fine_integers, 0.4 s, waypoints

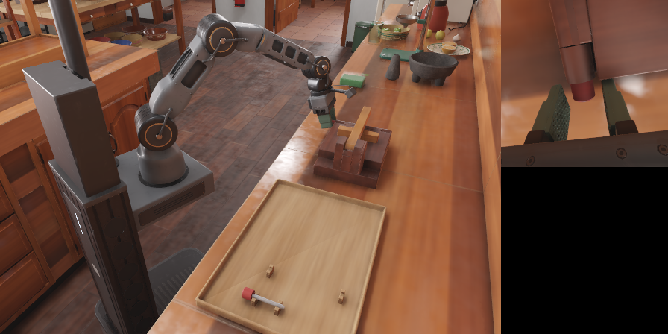R 560 -251 55, 12 -30 -95, -92 -39 0, 38. Base. Camera -381 -911 643, 55 61 -57, 74 -67 -1
55952,-25064,5460,24439,-16229,4023,3780,0,0,0

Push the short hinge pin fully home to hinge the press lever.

53170,-23433,7318,24438,-16232,4021,4180,-18,0,3
